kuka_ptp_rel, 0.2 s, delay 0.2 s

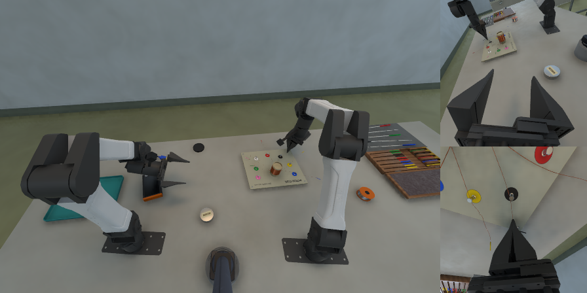R joints -4 40 72 65 91 42, 480 -305 23, 5 -3 -100, 72 70 1, 0. L joints -6 -1 141 45 19 58, 265 146 129, 6 -94 -33, -90 9 -42, 75. Camera -81 3 645, 68 3 -73, 4 -100 0

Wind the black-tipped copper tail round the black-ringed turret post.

R: PTP_REL {A1 0.05, A2 0.10, A3 -0.26, A4 0.08, A5 0.01, A6 0.00}
